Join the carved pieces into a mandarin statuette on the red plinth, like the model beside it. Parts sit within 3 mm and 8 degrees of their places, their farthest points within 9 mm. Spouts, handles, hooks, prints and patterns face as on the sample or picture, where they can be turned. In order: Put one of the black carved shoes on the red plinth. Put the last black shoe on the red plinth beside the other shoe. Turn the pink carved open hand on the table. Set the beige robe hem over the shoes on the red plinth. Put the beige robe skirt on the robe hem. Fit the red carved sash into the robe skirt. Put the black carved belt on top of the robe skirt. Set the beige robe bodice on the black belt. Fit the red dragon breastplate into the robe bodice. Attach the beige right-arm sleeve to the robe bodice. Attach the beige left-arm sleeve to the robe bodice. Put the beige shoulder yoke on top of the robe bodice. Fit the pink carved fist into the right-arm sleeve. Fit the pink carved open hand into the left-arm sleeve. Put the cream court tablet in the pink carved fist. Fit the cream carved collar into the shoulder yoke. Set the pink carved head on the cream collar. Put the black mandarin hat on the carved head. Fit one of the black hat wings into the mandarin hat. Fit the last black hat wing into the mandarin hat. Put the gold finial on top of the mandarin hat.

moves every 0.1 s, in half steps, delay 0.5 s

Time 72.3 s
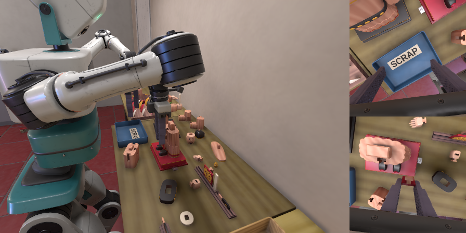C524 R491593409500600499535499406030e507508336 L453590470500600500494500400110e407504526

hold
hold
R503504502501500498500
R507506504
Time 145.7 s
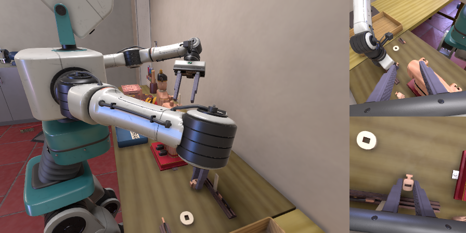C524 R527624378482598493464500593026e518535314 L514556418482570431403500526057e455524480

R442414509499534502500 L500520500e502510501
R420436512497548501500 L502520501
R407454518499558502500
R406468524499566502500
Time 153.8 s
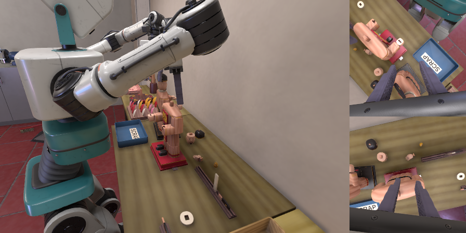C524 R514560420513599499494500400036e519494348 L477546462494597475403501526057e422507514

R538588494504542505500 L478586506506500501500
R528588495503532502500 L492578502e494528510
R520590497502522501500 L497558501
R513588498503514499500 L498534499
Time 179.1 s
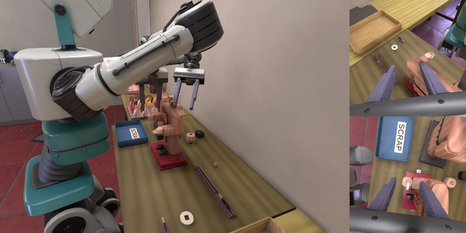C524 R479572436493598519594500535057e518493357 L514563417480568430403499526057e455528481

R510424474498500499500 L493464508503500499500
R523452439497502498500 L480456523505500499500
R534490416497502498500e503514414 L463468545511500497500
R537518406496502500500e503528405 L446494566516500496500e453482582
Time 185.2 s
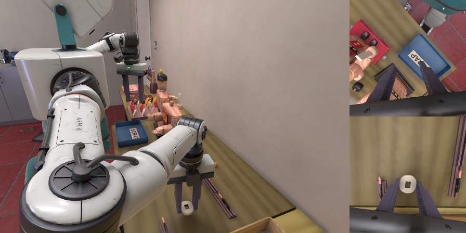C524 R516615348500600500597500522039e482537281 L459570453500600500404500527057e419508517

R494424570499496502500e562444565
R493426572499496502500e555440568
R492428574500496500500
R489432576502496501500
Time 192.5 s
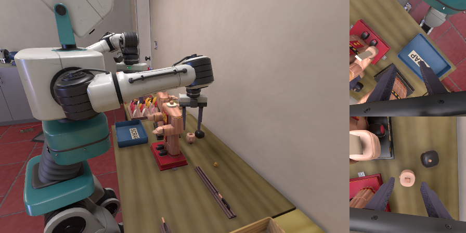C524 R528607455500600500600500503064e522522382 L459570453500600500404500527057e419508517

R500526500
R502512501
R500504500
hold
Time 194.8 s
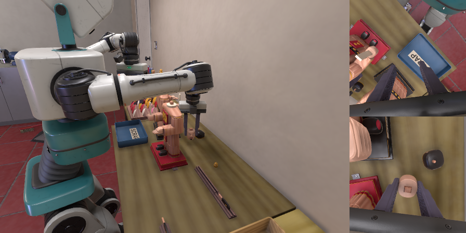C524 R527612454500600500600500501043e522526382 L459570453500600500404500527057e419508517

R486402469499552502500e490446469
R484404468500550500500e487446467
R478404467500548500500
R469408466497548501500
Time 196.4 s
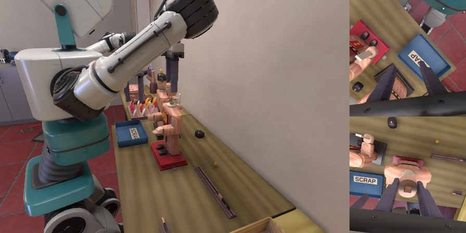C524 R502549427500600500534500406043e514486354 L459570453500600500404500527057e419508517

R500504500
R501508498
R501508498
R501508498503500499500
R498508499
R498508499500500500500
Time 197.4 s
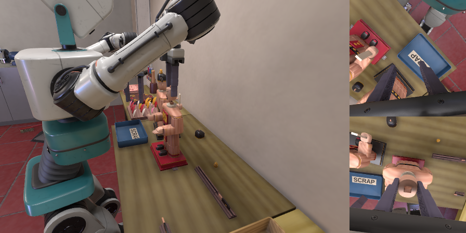C524 R503553427500600500534500406043e514487353 L459570453500600500404500527057e419508517

R500530500
R500530500
R500512500
R500502500
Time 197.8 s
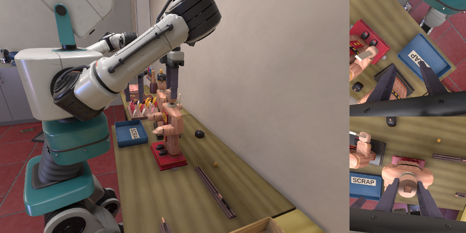C524 R503555427500600500534500406043e515488353 L459570453500600500404500527057e419508517

R500500500
hold
hold
hold
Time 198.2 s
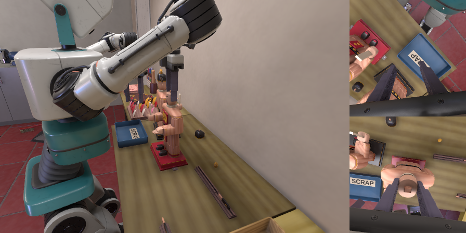C524 R503557427500600500534500406043e516488353 L459570453501600500404500527057e419508517

R500500500500500500524
hold
hold
hold
hold
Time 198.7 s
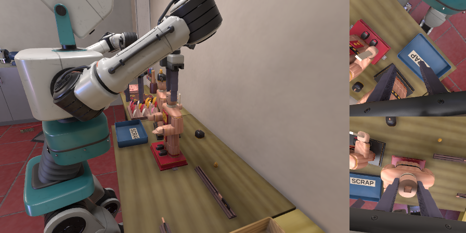C524 R503557427500600500534500406042e516489353 L459570453500600500404500527057e419508517

hold
R500496500
R500484500
R500466500
R500448500
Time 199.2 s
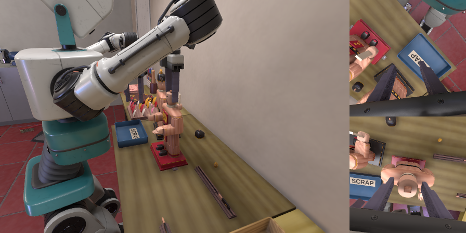C524 R503557427500600500534500406066e516488353 L459570453500600500404500527057e419508517

R505440503500502500500
R526456519499514502500
R547484534498526503500
R564522546497534505500e502508545
R569548553500538504500
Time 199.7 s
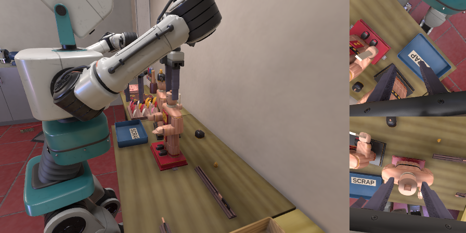C524 R503553427500600500534500406066e515487353 L459570453500600500404500527057e419508517

R565562555500544504500
R561570555500548504500
R553578556501552505500
R548582557503554506500
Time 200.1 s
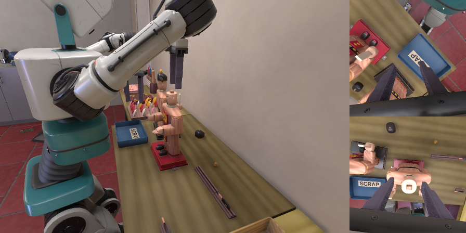C524 R508544431498600500525500403066e513485357 L459570453500600500404500527057e419508517

R542586556504558505500
R536588555504560505500
R533588556504560505500
R535590557506560506500
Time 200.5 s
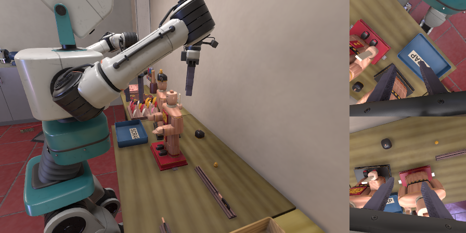C524 R522557443494600499493499400066e515491369 L459570453500600500404500527057e419508517

R535590557507560504500
R534590554507558504500
R527586545508548502500
R521580532506536501500
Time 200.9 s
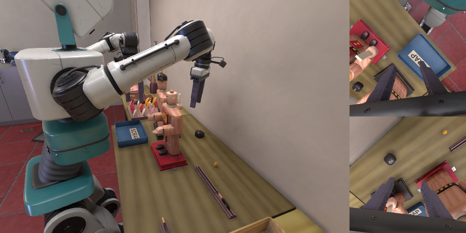C524 R531575455490599505452499412066e517502380 L459570453500600500404500527057e419508517

R512562519503520499500
R507542508501508498500
R502522504
hold
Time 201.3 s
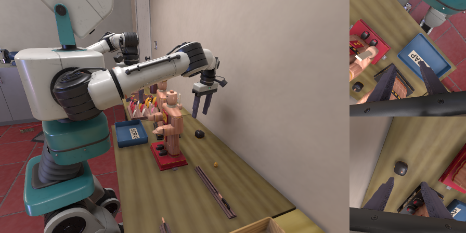C524 R539594466489599513419499441066e517515390 L459570453500600500404500527057e419508517

hold
hold
R498510499502500501500
R498522499502498501500
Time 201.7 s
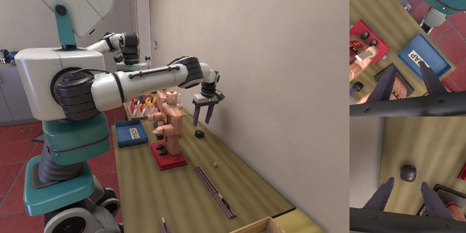C524 R542608471491598517410499456066e516524394 L459570453500600500404500527057e419508517

R498534499
R497542501503498499500
R498546499
R501546498
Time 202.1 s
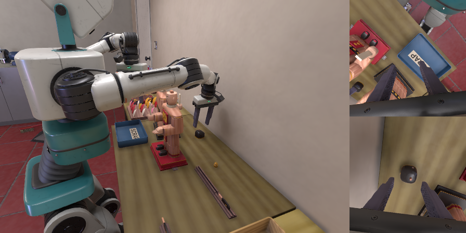C524 R542609471492598517410500457066e516525394 L459570453500600500404500527057e419508517

R502538501
R500528500
R500514500
hold
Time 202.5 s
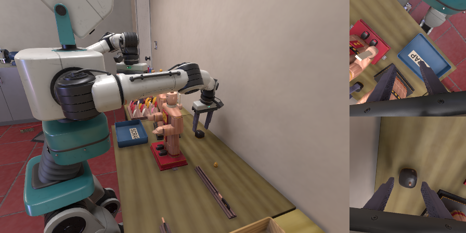C524 R541617471491598519411500455066e516529394 L459570453500600500404500527057e419508517

hold
R500498500500500500460
R500498500500500500460
R500500500500500500460
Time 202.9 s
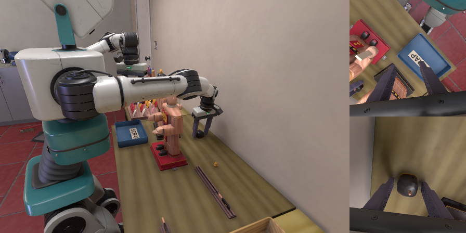C524 R542624471491598519411500455066e515534395 L459570453500600500404500527057e419508517

R500500500500500500460
R500500500500500500490
R500500500500500500490
R500500500500500500490
hold
R500498500
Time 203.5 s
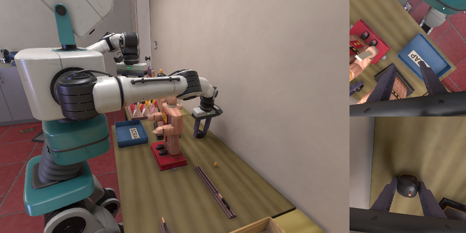C524 R542624471491598519411501455049e515534395 L459570453500600500404500527057e419508517

R500484500500498500500
R498468499500494500500
R491448488499474502500
R484436479499454502500
R479428472500440500500
R477428468498432499500
R478426469497430501500e498458492
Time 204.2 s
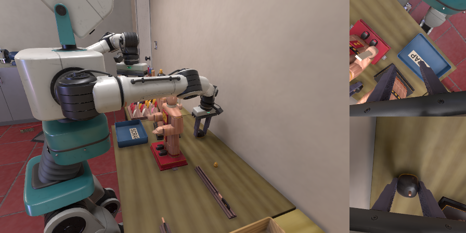C524 R542622471491598519411501454049e516533394 L459570453500600500404500527057e419508517

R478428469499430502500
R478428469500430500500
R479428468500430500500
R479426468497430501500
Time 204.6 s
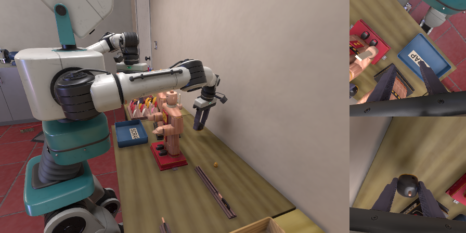C524 R538608466485598514433501425049e518526390 L459570453500600500404500527057e419508517

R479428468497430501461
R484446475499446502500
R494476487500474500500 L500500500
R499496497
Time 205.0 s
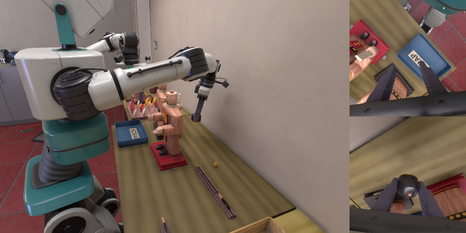C524 R533592459481598504481501402044e518517388 L459570453500600500404500527057e419508517

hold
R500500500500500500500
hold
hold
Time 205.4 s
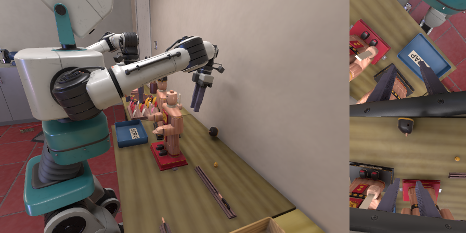C524 R530579453481598495524500403035e517510386 L459570453500600500404500527057e419508517

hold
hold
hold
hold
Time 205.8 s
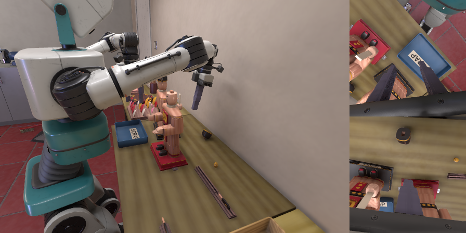C524 R530579453481598495526500403000e517509386 L459570453500600500404500527057e419508517

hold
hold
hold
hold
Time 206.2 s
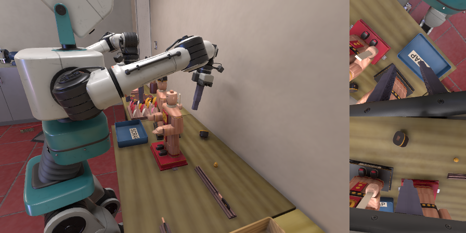C524 R530579453481598495525500403000e517509386 L459570453500600500404500527057e419508517

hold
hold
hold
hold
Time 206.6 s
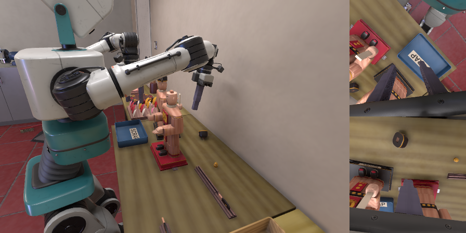C524 R530579453481598495525500403000e517509386 L459570453500600500404500527057e419508517

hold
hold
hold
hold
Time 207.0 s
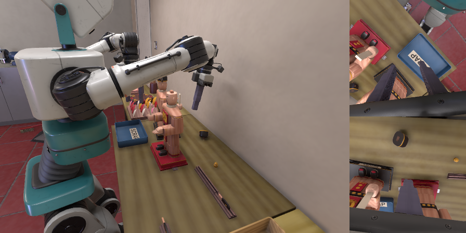C524 R530579453481598495525500403000e517509386 L459570453500600500404500527057e419508517

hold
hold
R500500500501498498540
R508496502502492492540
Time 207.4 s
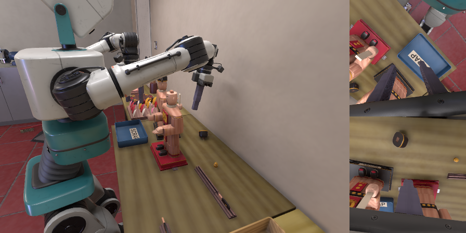C524 R530579453481598495525500403000e517509386 L459570453500600500404500527057e419508517

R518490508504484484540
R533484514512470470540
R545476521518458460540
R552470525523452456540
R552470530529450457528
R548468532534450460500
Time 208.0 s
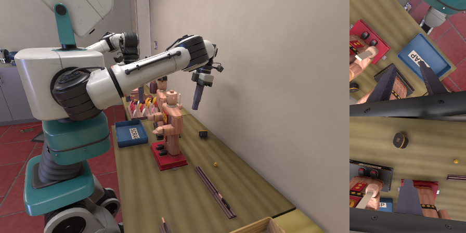C524 R530578454484599495528500404000e517509386 L459570453500600500404500527057e419508517

R544466532538452462500
R537464532542452466500
R531462531544450472500
R524462530546450476500
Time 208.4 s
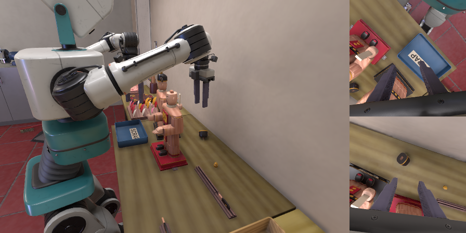C524 R539573458511599507554500416061e517502380 L459570453500600500404500527057e419508517

R514462529549450479500
R497464521550450485500
R483470513549452491500
R478508506541462493500e508606449
